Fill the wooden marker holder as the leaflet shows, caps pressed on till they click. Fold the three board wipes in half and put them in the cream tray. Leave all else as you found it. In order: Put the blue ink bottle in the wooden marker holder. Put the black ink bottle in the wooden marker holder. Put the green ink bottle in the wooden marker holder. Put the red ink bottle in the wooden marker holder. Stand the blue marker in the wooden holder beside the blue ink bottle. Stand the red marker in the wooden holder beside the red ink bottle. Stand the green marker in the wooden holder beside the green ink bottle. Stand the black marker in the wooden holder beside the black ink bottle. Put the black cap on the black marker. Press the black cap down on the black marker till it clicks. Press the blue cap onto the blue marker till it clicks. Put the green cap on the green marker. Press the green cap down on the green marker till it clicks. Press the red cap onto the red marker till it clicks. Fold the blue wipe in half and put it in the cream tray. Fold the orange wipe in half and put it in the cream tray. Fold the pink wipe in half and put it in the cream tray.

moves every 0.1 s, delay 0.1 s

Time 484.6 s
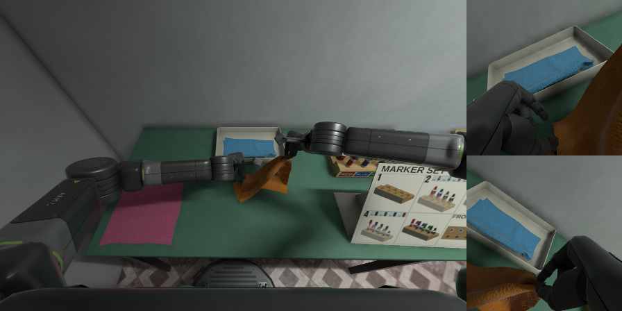C552 R549625348493600501501499600000t513540623i516553624m507545563r490543556l478542551e620558287 L512653349531595500499500400014t515474625i515433626m506457574r490460566l478461559e421592303 E500552

hold
L500500500
L501500501499500499500
L502501502497500499500
L502502503495500499500
L504503505493500500500
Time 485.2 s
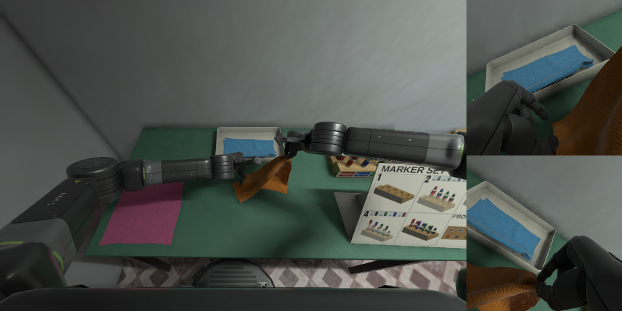C552 R549625348493600501501499600000t513540623i516553624m507545563r490543556l478542551e620558287 L512654350532595496499496400014t515474625i515433626m506457574r490460566l478461559e422592304 E500552

L504503506492500499500e509493507
L505502506492500499500
L504503505492500499500
L505503505493500499500
L504503506493500499500
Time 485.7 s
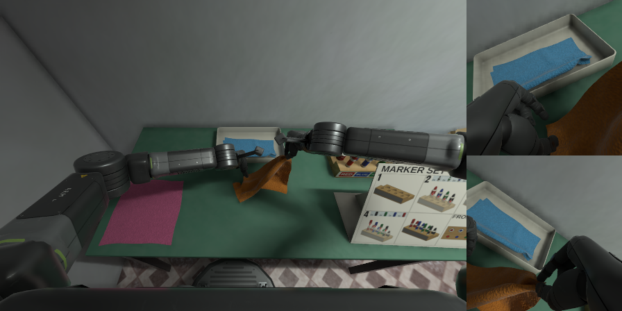C552 R549625348493600501501499600000t513540623i516553624m507545563r490543556l478542551e620558287 L515656352533593484499483401014t515474625i515433626m506457574r490460566l478461559e427590306 E500552

L504503506492500499500
L504503505492500499500
L504504505493500499500
L505504504494500499500
L503505503
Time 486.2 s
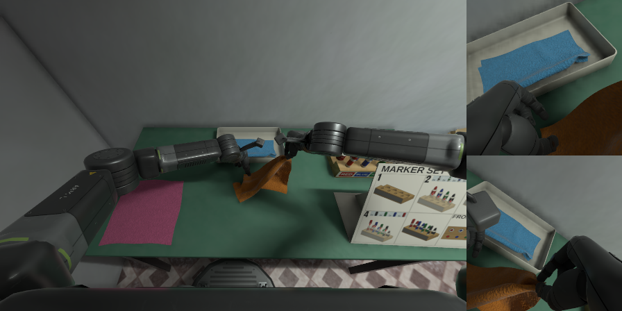C552 R549625348493600501501499600000t513540623i516553624m507545563r490543556l478542551e620558287 L518659355534590472499471404014t515474625i515433626m506457574r490460566l478461559e432589308 E500552

L503506500
L502508499
L502508499
L502507499
L502506499
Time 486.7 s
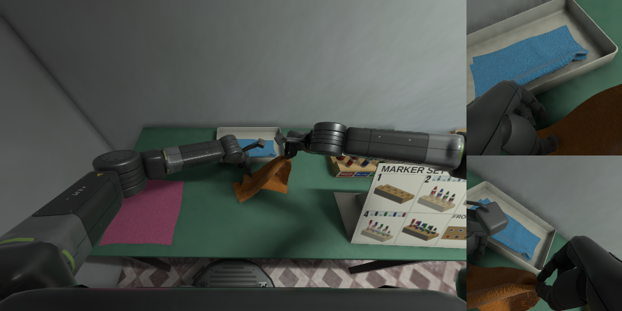C552 R549625348493600501501499600000t513540623i516553624m507545563r490543556l478542551e620558287 L519663355534589471499470405014t515474625i515433626m506457574r490460566l478461559e435591307 E500552

L501505497500500500500
L500504495
L500502494e500499501
L499500493
L499499494
